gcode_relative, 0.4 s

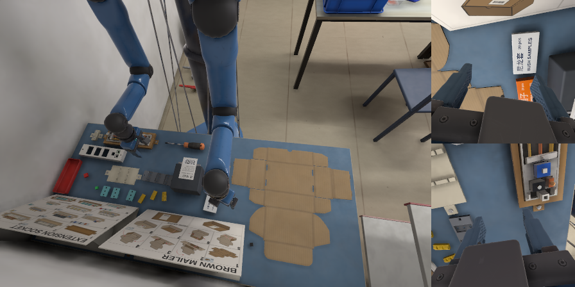R 364 -77 80, 0 -1 -100, -94 -33 0, 60. L 388 360 107, 0 0 -100, 0 -100 0, 94. Base. Camera 504 496 921, -34 -30 -89, -50 86 -10

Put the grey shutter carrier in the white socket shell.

T1 G91 G1 X45.1 Y73.9 Z-1.2 A0.0 B-0.1 C-1.1 S59.9
